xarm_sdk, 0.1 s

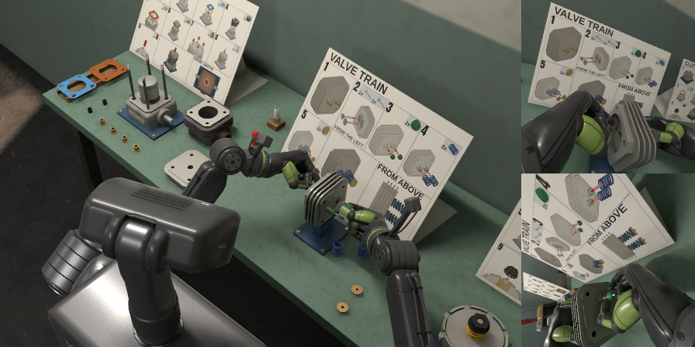R 575 59 112, 4 100 -6, 76 -7 -64, 11, tips 17 28 106, 18 65 108, 6 42 72, -10 42 62, -22 40 58. L 576 124 116, 13 -82 -56, -99 -16 1, 0, tips 21 -44 80, 17 -51 125, 6 -44 74, -10 -40 66, -22 -39 60. Base. Camera -231 -403 1127, 53 46 -71, 65 -76 0
right.set_servo_cartesian([574.7, 58.9, 111.8, -95.6, -49.9, 1.9])
right.set_gripper_position(98)
right.move_thumb(17.5, 27.8, 106.4)
right.move_index(17.5, 65.5, 108.0)
right.move_middle(6.5, 42.3, 72.1)
right.move_ring(-10.2, 41.5, 62.5)
right.move_little(-21.7, 39.5, 58.0)
left.set_servo_cartesian([575.8, 123.6, 116.3, 179.4, -55.8, -80.2])
left.set_gripper_position(0)
left.move_thumb(21.4, -43.9, 80.3)
left.move_index(16.7, -50.6, 125.4)
left.move_middle(6.0, -43.8, 74.3)
left.move_ring(-9.9, -40.0, 66.4)
left.move_little(-21.9, -38.8, 59.9)
base.move(0.0, 0.0, 0.0)

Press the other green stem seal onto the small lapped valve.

right.set_servo_cartesian([574.6, 59.0, 112.0, -95.6, -49.9, 2.0])
right.set_gripper_position(102)
right.move_thumb(17.8, 26.9, 106.8)
right.move_index(17.6, 66.0, 108.0)
right.move_middle(6.5, 42.6, 73.3)
right.move_ring(-10.3, 41.5, 63.7)
right.move_little(-21.5, 39.4, 58.9)
left.set_servo_cartesian([575.8, 122.8, 116.0, 179.4, -55.8, -80.3])
left.move_thumb(21.4, -44.0, 80.4)
left.move_index(16.9, -48.5, 124.0)
left.move_middle(6.1, -43.8, 74.2)
left.move_ring(-9.9, -40.2, 66.5)
left.move_little(-22.0, -38.6, 60.3)
base.move(0.0, 0.1, 0.0)
